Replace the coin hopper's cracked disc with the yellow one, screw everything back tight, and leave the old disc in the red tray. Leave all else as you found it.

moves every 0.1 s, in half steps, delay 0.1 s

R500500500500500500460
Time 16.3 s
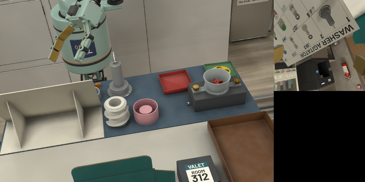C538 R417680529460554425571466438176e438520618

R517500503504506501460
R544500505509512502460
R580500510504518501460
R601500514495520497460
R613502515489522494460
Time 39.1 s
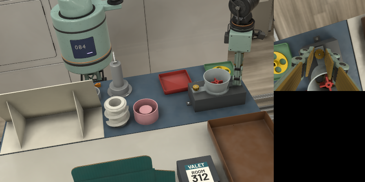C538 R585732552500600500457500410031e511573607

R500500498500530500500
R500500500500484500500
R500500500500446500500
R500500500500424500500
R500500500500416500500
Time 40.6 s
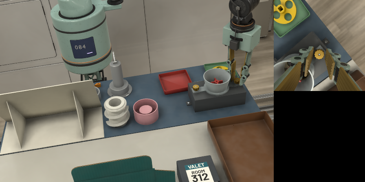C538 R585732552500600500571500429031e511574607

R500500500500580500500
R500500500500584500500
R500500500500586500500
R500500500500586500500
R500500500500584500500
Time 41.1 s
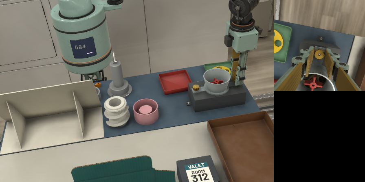C538 R585732552500600500503500400030e511573607

R500500500500584500500
R500500500500584500500
R500500500500576500487
R500500500500538500500
R500500500500494500500
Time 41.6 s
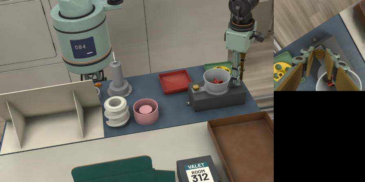C538 R585732552500600500443500418025e511573607

R500500500500452500500
R500500500500428500500
R500500500500416500500
R500500500500414500490
R500500500500416500500
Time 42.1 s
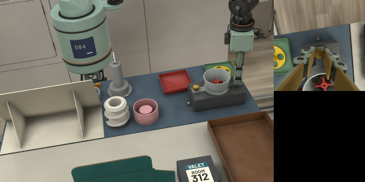C538 R585732552500600500500500400025e511573607

R500500500500416500500
R500500500500416500500
R500500500500416500500
R500500500500416500500
R500500500500430500500
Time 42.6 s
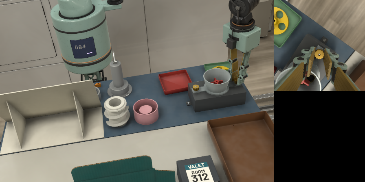C538 R585732552500600500569500428025e511573607

R500500500500462500500
hold
hold
R500500500500512500510
R500500500500528500506
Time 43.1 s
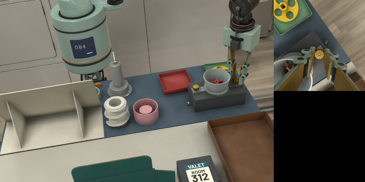C538 R585732552500600501578500438025e511574607

R500500500500552500500
R500500500500572500500
R500500500500582500500
R500500500500584500500
R500500500500586500500
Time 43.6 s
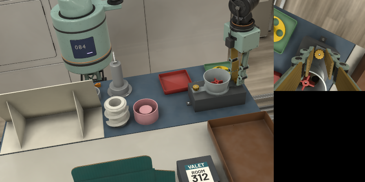C538 R585732552500600500528500404031e511573607

R500500500500586500500
R500500500500584500500
R500500500500584500500
R500500500500584500500
R500500500500564500486
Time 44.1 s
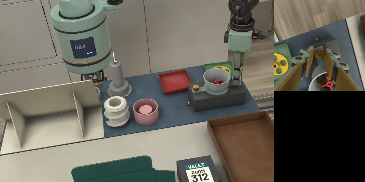C538 R585732552500600500453500411031e511573607

R500500500500520500500
R500500500500474500500
R500500500500440500500
R500500500500422500500
R500500500500416500500
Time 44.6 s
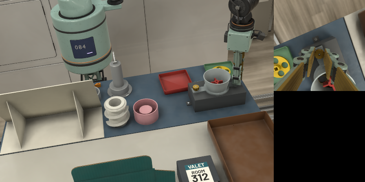C538 R585732552500600500475500403025e511573607

R500500500500414500500
R500500500500416500500
R500500500500416500500
R500500500500416500500
R500500500500416500500
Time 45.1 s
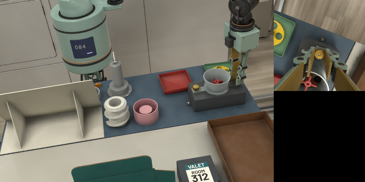C538 R585732552500600500549500413025e511573607

R500500500498418500510
R500500500498452500506
R500500500500498500500
R500502500500542500500
R500502500500570500500
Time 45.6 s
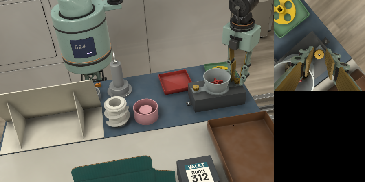C538 R585732552500600500569500428031e511573607

R500500502500582500500
R500500500500584500500
R500500500500584500500
R500500500502584500500
R500500500502584500500
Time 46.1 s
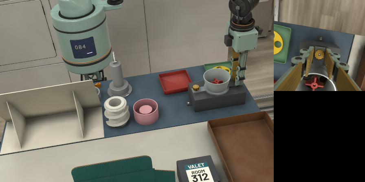C538 R585732552500600500501500400031e511573607

R500500500500584500500
R502500500500584500500
R500500500500572500486
R500500498500530500500
R500500500500484500500
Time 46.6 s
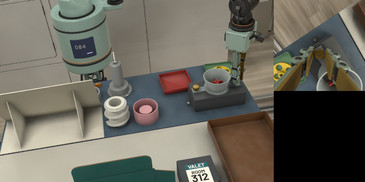C538 R585732552500600500443500418031e511573607

R500500500500446500500
R500500500500426500500
R500500500500416500500
R500500500500414500500
R500500500500416500500
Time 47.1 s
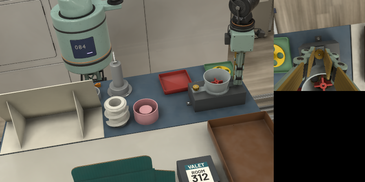C538 R585732552500600500503500400025e511573607

R500500500500416500500
R500500500500416500500
R500500500500416500500
R500500500500416500510
R500500500500444500505
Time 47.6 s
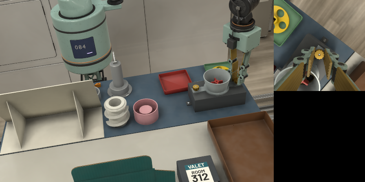C538 R585732552500600500571500429026e511574607

R500500500500488500500
R500500500500534500500
R500500500500564500500
R500500500500580500500
R500500500500586500500
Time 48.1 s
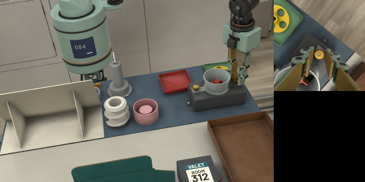C538 R585732552500600500548500412030e511573607

R500500500500586500500
R500500500500584500500
R500500500500584500500
R500500500500584500500
R500500500500584500500
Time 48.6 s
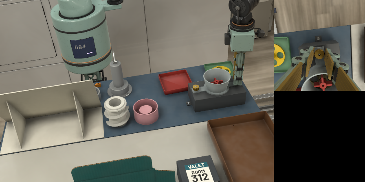C538 R585732552500600500473500404030e511573607

R500500500500576500486
R500500500500538500500
R500500500500494500500
R500500500500452500500
R500500500500428500500
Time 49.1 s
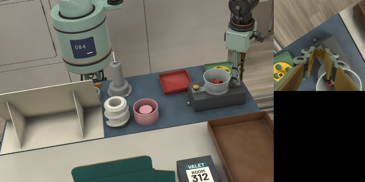C538 R585732552500600500456500410025e511573607

R500500500500416500500
R500500500500414500500
R500500500500416500500
R500500500500416500500
R500500500500416500500
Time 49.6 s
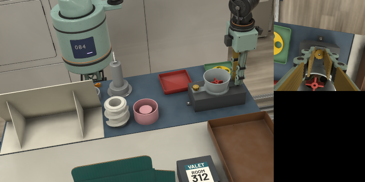C538 R585732552500600500530500404025e511573607

R500500500500416500500
R500500500500416500500
R500500500500430500500
R500500500500462500500
hold
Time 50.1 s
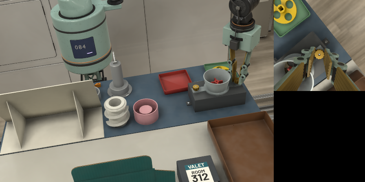C538 R585732552500600501580500440025e511573607

hold
R500500500500512500510
R500500500500528500506
R500500500500552500500
R500500500500572500500
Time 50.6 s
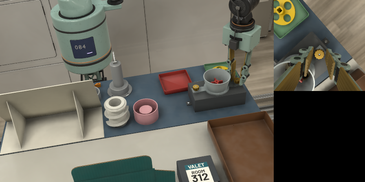C538 R585732552500600500567500426034e511573607

R500500500500582500500
R500500500500584500500
R500500500500584500500
R500500500500584500500
R500500500500584500500
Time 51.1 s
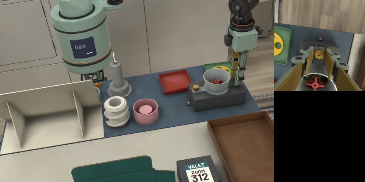C538 R585732552500600500498500400031e511573607

R500500500500584500500
R500500500500584500500
R500500500500564500486
R500500500500520500500
R500500500500476500500
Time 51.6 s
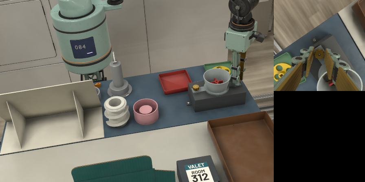C538 R585732552500600500444500417026e511573607

R500500500500440500500
R500500500500422500500
R500500500500414500500
R500500500500414500500
R500500500500416500500
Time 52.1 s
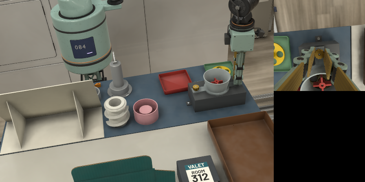C538 R585732552500600500506500400025e511573607

R500500500500416500500
R500500500500416500500
R500500500500416500500
R500500500500420500510
R500500500500452500506
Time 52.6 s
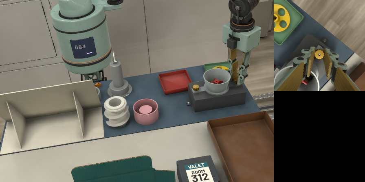C538 R585732552500600501573500431026e511573607

R500502500500496500500
R500502500500540500500
R500500500500570500500
R500500500500584500500
R500500500500586500500
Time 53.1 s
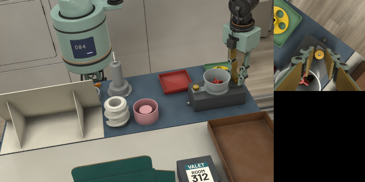C538 R585732552500600500545500411031e511573607

R500500500500584502500
R500500500500584500500
R502500500500584500500
R500500500500584500500
R500500500500584500500
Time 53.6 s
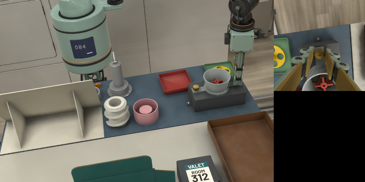C538 R585732552500600500470500404031e511573607

R500500502500570500484
R500498500500530500500
R500500500500484500500
R500500500500446500500
R500500500500424500500
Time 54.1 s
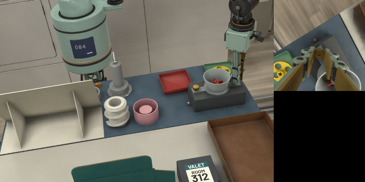C538 R585732552500600500458500409026e511573607

R500498500500416500500
R500498500500416500500
R500498500500416500500
R500498500500416500500
R500498500500416500500
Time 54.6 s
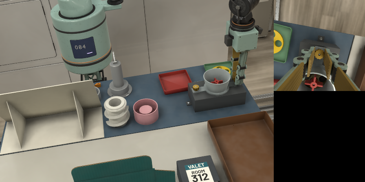C538 R585731552500600500533500406025e511573607

R500498500500416500500
R500498500500416500500
R500498500500436500500
R500498500500470500500
hold
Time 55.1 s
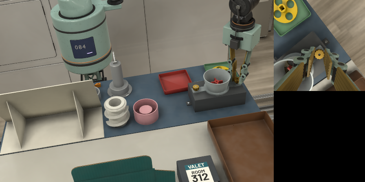C538 R585731552500600500580500440025e511573607

R500500500500500500500
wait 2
R500490500500510500500
R500476500500524500500
R500468492500540500500
R502476479500556500500
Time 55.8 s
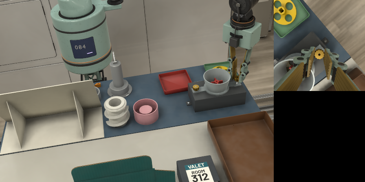C538 R585727551500600500569500428025e510571608

R503488465500566500500
R504498458500570500500
R502508461500564500500
R501520467500550500500
R500532480500532500500
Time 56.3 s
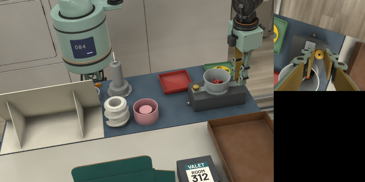C538 R586728542500600501520501402025e510576602

R500538492498514498500
R502532498
R500518500498500498510
R500504500500500500508
hold
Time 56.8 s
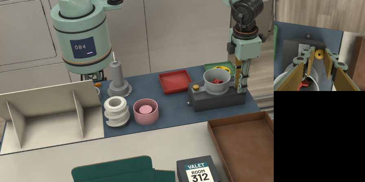C538 R586734541500600500514500401034e511580601

hold
hold
hold
R500476500
R500448500
R498414500
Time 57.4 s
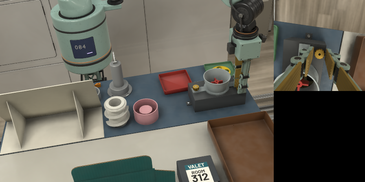C538 R586731541500600500514500401034e510577602

R492404502500502500500
R472414504500506500500
R446438505500512502500
R416472507502518502500
R391490508502524502500
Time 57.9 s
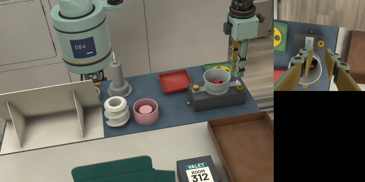C538 R578711542501600499508499400034e500561606

R377498509502528502500
R380500511502528502500
R388506511501528504500
R402516510501528504500
R434538506503528504500
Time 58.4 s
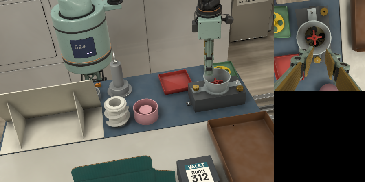C538 R549711545502600499484499401034e484547607

R462558502503530504500
R485574499503530504500
R496574501501526504500
R500566500500522502500
R500552502498520502500
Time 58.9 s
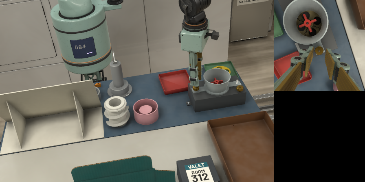C538 R542727545500600501460501409034e487555601

R500528500498512500500
hold
R500500500
hold
R500500500500500500484
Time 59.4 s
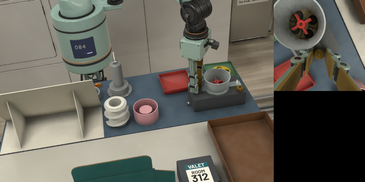C538 R542732546500600500453500412034e489557600

R498500500
hold
hold
R500500500
hold
